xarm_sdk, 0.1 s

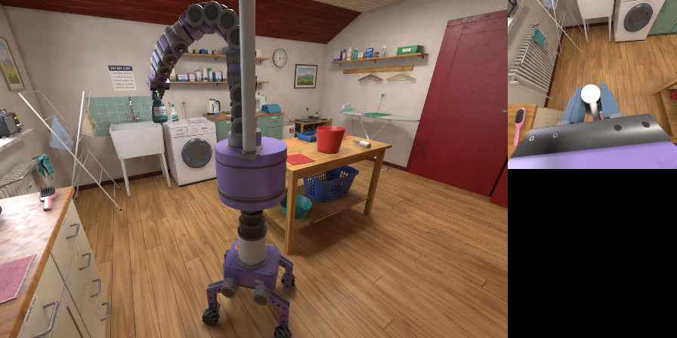R 548 -96 491, 59 -45 -67, -59 -81 1, 30. Base. Camera -245 940 553, 22 -90 -38, -97 -24 -1
arm.set_servo_cartesian([548.3, -96.5, 490.6, 178.9, -48.0, -35.5])
arm.set_gripper_position(274)
base.move(0.0, 0.0, 0.0)

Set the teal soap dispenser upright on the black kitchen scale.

arm.set_servo_cartesian([547.5, -96.7, 491.6, 179.0, -48.0, -35.5])
arm.set_gripper_position(134)
base.move(48.3, -18.9, -3.6)
